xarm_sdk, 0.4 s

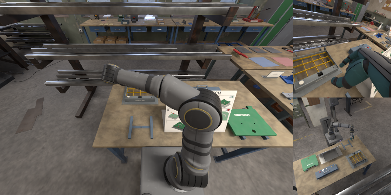R 457 245 295, 37 22 -90, 51 -86 0, 19, tips 12 17 104, 13 62 106, 6 36 62. Base. Head 0 49. Camera 18 159 678, 66 0 -75, 0 -100 0
arm.set_servo_cartesian([456.8, 245.3, 295.0, -179.9, -25.3, 30.5])
arm.set_gripper_position(205)
arm.move_thumb(12.5, 17.0, 104.3)
arm.move_index(12.7, 61.8, 105.6)
arm.move_middle(5.6, 36.2, 62.1)
base.move(0.0, 0.0, 0.0)
head.move(0.0, 48.8)

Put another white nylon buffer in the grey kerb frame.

arm.set_servo_cartesian([414.9, 221.9, 345.1, -180.0, -24.8, 30.3])
arm.set_gripper_position(204)
arm.move_thumb(12.0, 16.4, 104.3)
arm.move_index(12.7, 61.1, 105.5)
arm.move_middle(5.6, 36.3, 61.7)
head.move(-0.1, 48.7)
